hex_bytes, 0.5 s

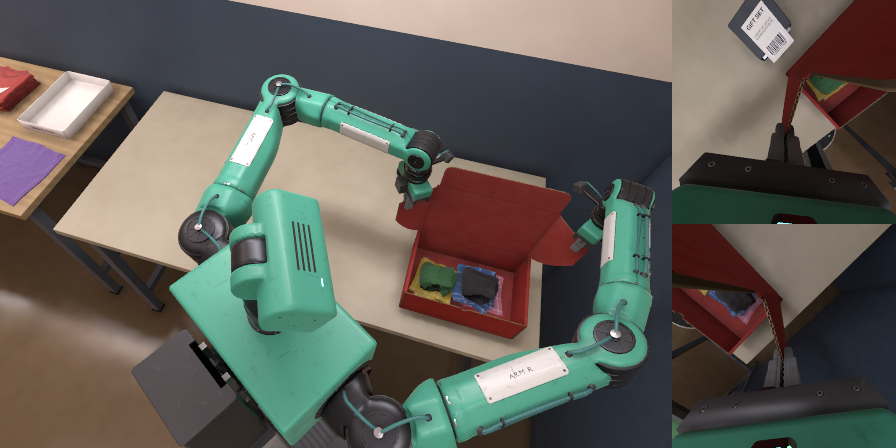R 628 918 527, -1 100 1, 79 0 62, 2. L 204 918 658, -1 100 -1, 30 0 -95, 2. Base. Camera 2019, 1 84 54, 100 -1 0

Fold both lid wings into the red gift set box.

8376C88007FB7F9C4FFFF83C9347FF8128053C1FFF800800800
